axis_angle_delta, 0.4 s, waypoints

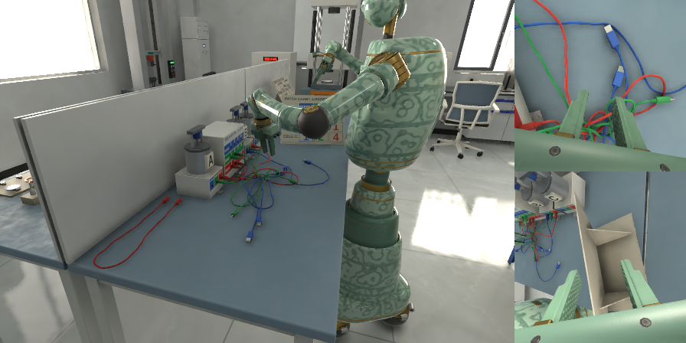R 353 -458 314, 35 55 -75, 26 -83 -49, 50. L 435 220 107, -12 -24 -96, -88 48 -1, 30. Base. Camera 148 1288 499, 27 -87 -40, -95 -30 1

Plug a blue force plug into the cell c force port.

right position: 0.0 0.0 0.0; rotation: 0.95 0.31 0.10 0.3
left position: -2.1 -0.1 -0.5; rotation: 0.05 -0.05 -1.00 24.8
base: 0.0 0.0 0.0
